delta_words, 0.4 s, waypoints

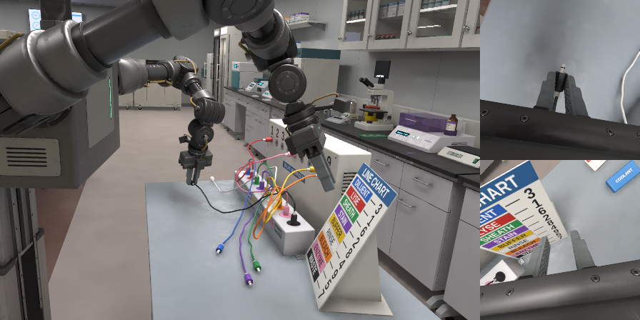R 186 227 725, 45 88 -13, -27 0 -96, 32. L -157 444 1352, -17 95 26, 84 0 54, 15. Base. Camera 519, 1 25 97, 100 -5 0

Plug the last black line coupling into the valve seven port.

R right 0 L right 67 up 149 near 29 cw 22 close 15 B500500500
